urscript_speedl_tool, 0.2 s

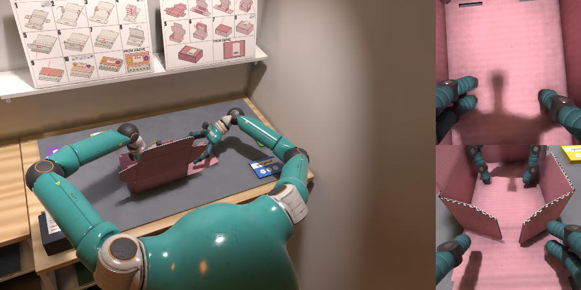R 11 966 947, -72 56 -41, -50 -1 86, 82, tips 0 -50 145, 12 49 147, -12 49 147. L -134 993 862, 30 94 18, 39 5 -92, 70, tips 0 44 145, 12 -43 147, -12 -43 146. Base. Camera 1024, 9 69 72, 99 -13 0

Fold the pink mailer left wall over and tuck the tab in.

speedl(in_tool([0.005, -0.004, 0.048, 0.00, 0.00, 0.00]), a=5) # right
rq_move(106) # right
set_thumb([0.000, 0.012, 0.000]) # right
set_index([0.000, -0.009, 0.000]) # right
set_middle([0.000, -0.009, 0.000]) # right
speedl(in_tool([0.000, 0.000, 0.000, 0.00, 0.00, 0.00]), a=5) # left
rq_move(112) # left
set_thumb([0.000, 0.000, 0.000]) # left
set_index([0.000, 0.000, 0.000]) # left
set_middle([0.000, 0.000, 0.000]) # left
set_base([0.000, 0.000, 0.00])
